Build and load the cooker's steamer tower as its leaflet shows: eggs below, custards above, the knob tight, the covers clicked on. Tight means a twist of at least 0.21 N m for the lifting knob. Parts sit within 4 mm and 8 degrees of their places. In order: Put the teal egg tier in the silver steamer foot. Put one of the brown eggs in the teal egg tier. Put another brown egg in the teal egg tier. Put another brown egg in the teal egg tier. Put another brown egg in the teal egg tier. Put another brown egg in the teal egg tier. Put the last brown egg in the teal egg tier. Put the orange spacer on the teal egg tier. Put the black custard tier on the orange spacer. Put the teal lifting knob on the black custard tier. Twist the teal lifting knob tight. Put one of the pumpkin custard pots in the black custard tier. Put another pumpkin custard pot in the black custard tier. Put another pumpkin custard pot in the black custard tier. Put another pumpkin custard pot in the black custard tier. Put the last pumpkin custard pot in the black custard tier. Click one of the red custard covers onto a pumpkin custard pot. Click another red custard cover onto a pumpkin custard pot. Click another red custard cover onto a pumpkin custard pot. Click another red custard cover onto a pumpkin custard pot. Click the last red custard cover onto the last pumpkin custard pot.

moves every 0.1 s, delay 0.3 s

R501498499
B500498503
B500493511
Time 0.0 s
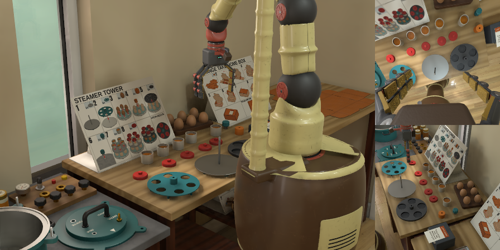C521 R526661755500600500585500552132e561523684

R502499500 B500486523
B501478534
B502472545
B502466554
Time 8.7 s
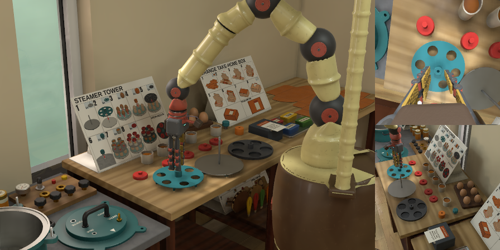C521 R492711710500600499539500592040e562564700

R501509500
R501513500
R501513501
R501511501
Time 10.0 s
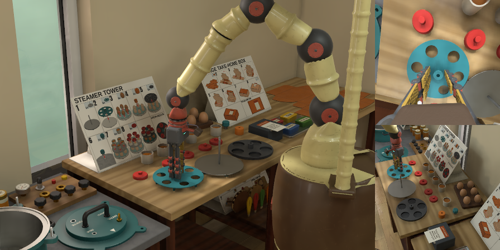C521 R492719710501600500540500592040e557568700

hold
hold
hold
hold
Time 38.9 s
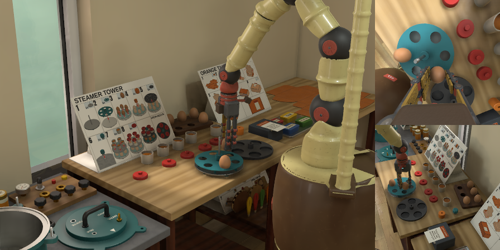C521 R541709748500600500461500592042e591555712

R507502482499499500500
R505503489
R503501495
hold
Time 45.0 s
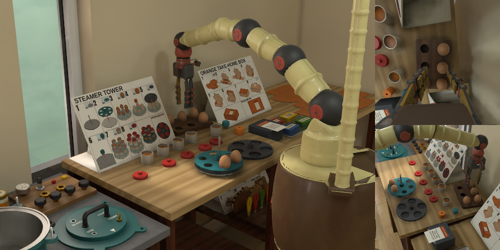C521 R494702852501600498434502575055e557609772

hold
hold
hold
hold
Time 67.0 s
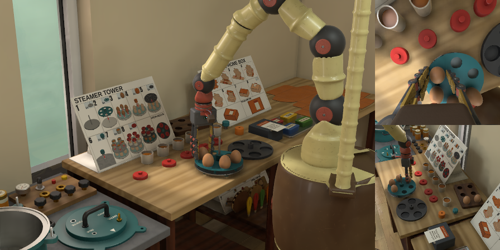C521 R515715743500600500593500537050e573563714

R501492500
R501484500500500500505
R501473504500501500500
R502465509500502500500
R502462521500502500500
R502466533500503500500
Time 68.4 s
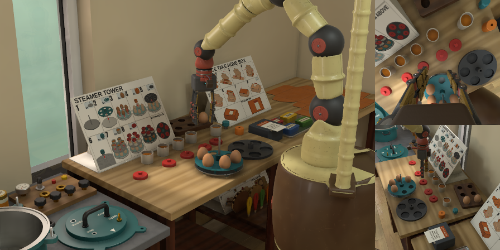C521 R516691776500600498596501528055e581558722

R503501551501503500500
R502502551502503500500
R503503550502504500500
R503505550501504500500
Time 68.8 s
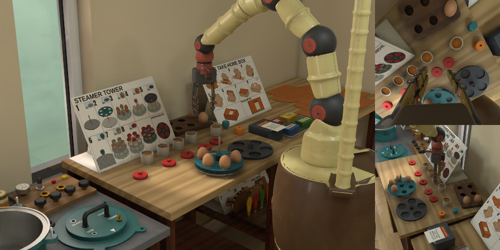C521 R516692799500600498597501524055e578564734

R503506550501503500500
R503508549501503500500
R502509548502503500500
R502510545502503500500
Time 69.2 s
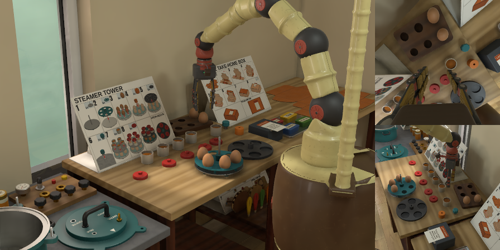C521 R517694822500600498598500518055e574572748

R502511538501503500500
R502512529
R501512516501501500500
R500510506502501501500
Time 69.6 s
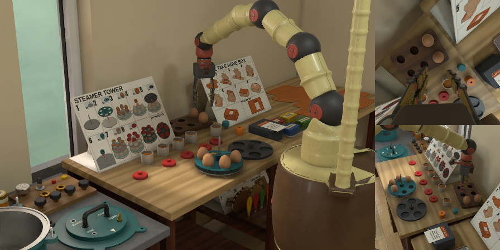C521 R517699842500600499599500514055e571585762

R500505500
R501500499
R501498499500500500500
hold
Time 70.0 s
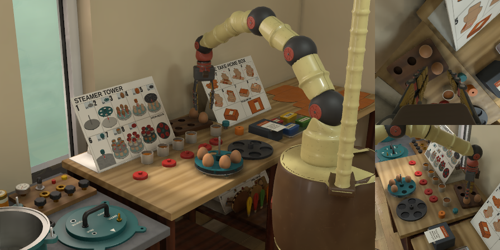C521 R517704849500600499599500512055e570593768

hold
hold
R501497498
R501496497
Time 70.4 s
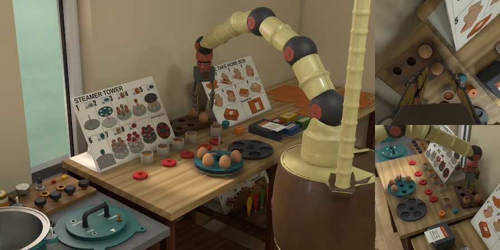C521 R517705849500600499599500512055e570593768

R501496497
hold
hold
R500504499
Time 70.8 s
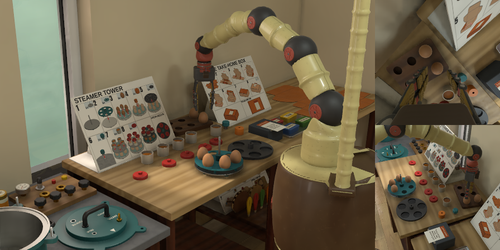C521 R517704849500600499599500512055e570593768

R500510499
R500517498
R500519499
R500519499
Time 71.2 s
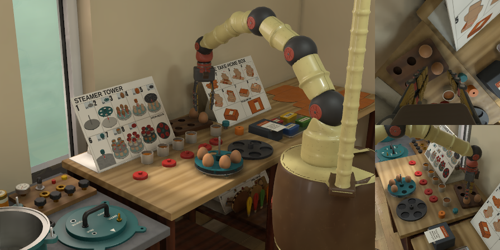C521 R517707849500600499599500512055e570594769

R501517499
R501512498
R501506498
R501501498
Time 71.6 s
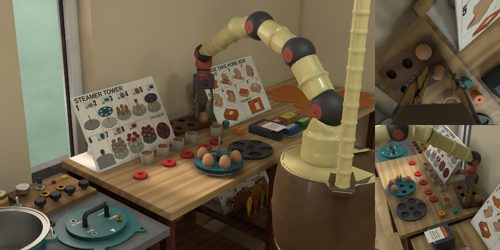C521 R517714849500600499599500512055e569597770

R501499499
hold
R501498499500500500483
hold
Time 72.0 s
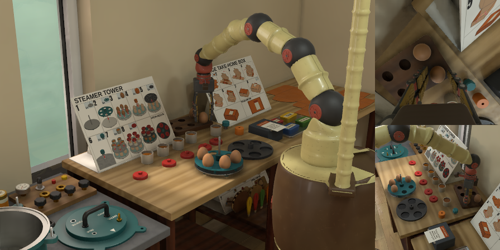C521 R517718849500600499599500512055e568599771

hold
hold
hold
hold
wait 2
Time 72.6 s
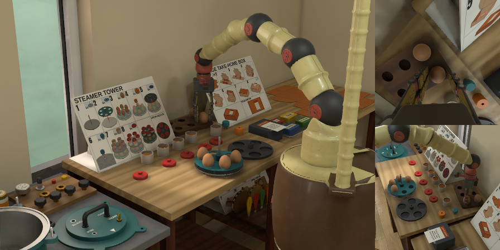C521 R517718849500600499599500512048e568599771

R501498499501500500494
hold
R501498499500500500500
hold
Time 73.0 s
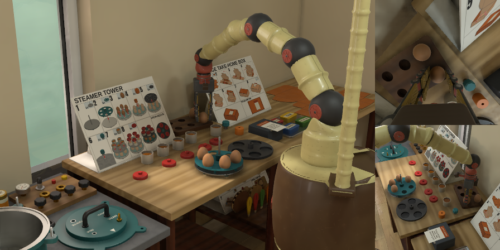C521 R517718849500600499599500512042e568599771

hold
hold
hold
hold
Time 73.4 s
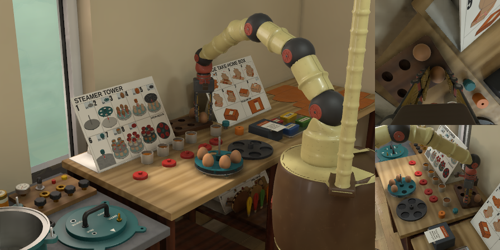C521 R517718849500600499599500512042e568599771

hold
R501499499
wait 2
R501496500
R501494500
R501490499
R501488498
R500485497
R501483496
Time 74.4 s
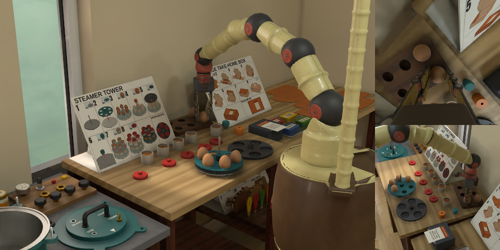C521 R517716849500600499599500512042e568598771

R503483490500501500500
R505484483
R506485473500503500500
R508487465500506500500
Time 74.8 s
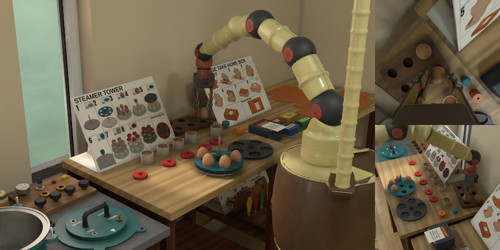C521 R517711848500600499599500512042e569596769

R510492456500507500500
R512494450499508500500
R513495446499509499500
R513496445499509499500
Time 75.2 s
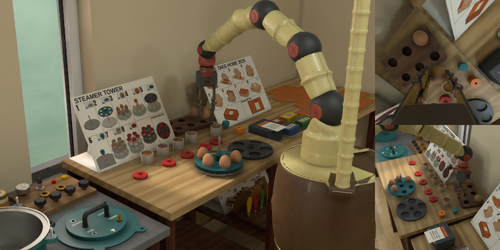C521 R521706834500600500600500504042e573582758

R513498445499509500500
R513500445499508500500
R513501445499509500500
R512501445499509500500
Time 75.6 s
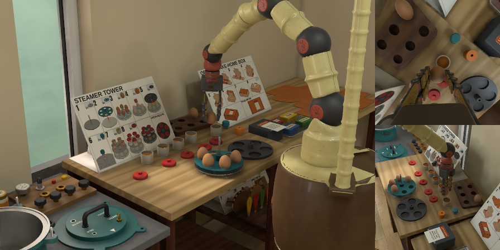C521 R526705813500600500600500492042e577573748

R513501445499509500500
R513502445499509500500
R513503446499508500500
R512503447499508499500
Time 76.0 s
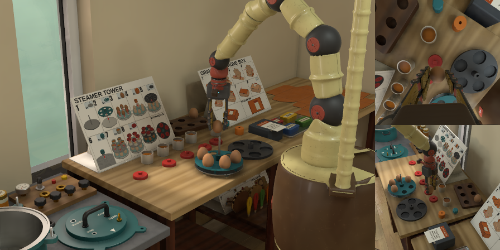C521 R532706790500600500598500479042e582565735

R511503452499508499500
R510503457499507500500
R508503465499505500500
R507503473499503500500
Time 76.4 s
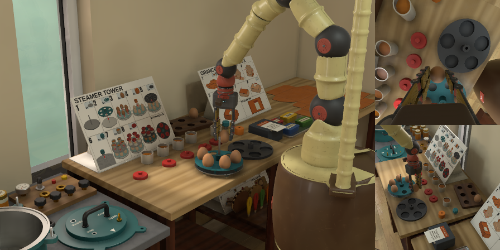C521 R537708767501600501594500467042e587559722

R505504481
R503504488
R502501494
hold
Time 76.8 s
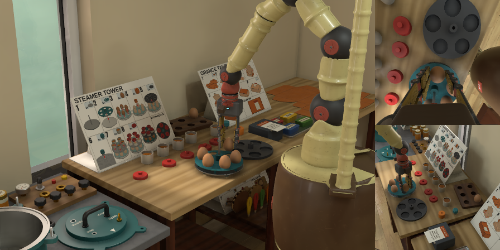C521 R541710753501600500592499460042e590557715

hold
hold
hold
hold
R501499500
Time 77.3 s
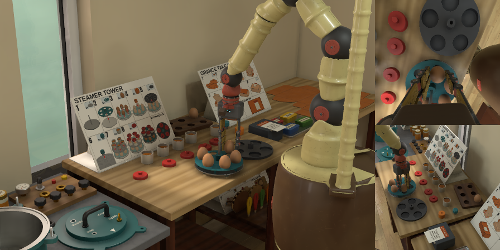C521 R541711751501600500592499460042e590557714

hold
R501499500
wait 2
R501500500
R501502500500500501500
R501503499
R501503499
R501504500
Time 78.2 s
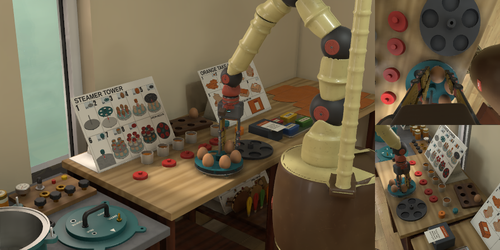C521 R541712751501600500592499460042e589557714

R501504500
R501503499
R501501499
R501500500500500500510
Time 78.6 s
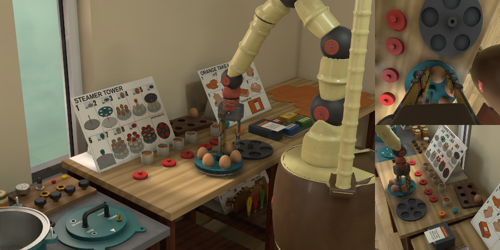C521 R541714751500600500592500460042e588558715

R501500500500500500508
hold
hold
hold
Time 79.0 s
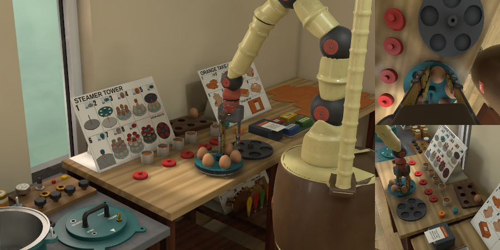C521 R541715751500600499592500460042e587559716

hold
hold
hold
R501492500
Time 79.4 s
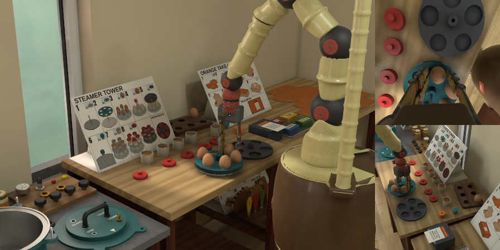C521 R541715751500600499592500460050e587559716

R500483500500500500505
R499472503500501500500
R498465509
R495462522500502500500
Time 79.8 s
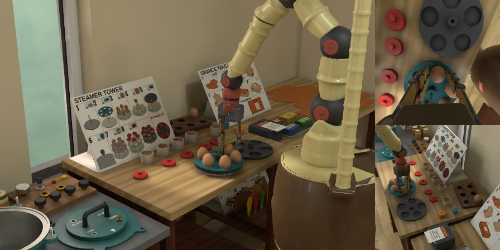C521 R541713751500600500592500460050e588558715

R491466533500503500500
R488473542500503499500
R487480547500503499500
R486485549500503500500
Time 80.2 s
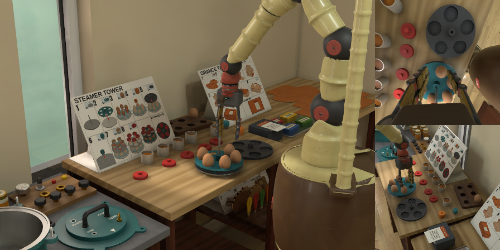C521 R539697760499600500591500458055e595553712

R487489549500503500500
R487491549501503500500
R487493549501503500500
R486495550501503500500
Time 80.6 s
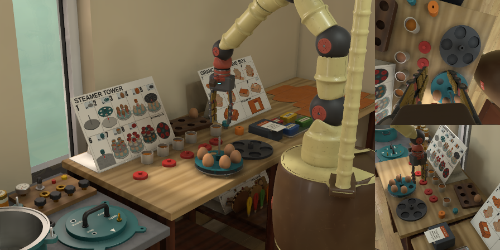C521 R532691781500600498589499454055e589556723

R486497549501503500500
R486499549502503500500
R486500549502503501500
R486500549501503501500
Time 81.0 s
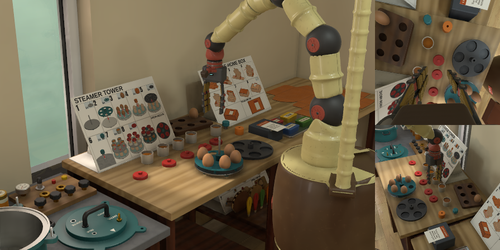C521 R526689800501600498587498450055e584561733

R486501548501503500500
R486503548501503500500
R486505549501503501500
R486506549502503501500
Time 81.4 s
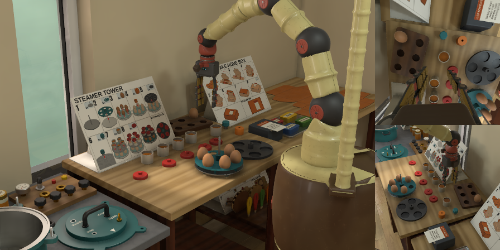C521 R519690825501600498584498446055e575574750

R487508548502503501500
R486510546501503501500
R487512543501503500500
R490515535502503500500
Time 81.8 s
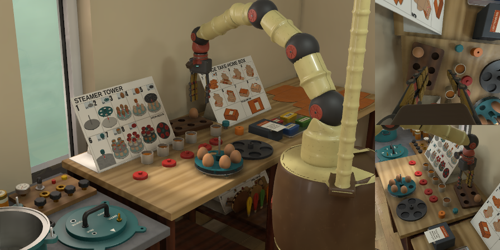C521 R513693844501600499582499443055e570585761

R493517525502502501500
R496515513501501501500
R499511504501501501500
R500505499
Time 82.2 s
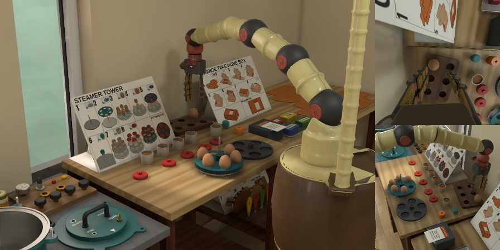C521 R507700861501600499579498439055e564605775

hold
R500498498
hold
hold
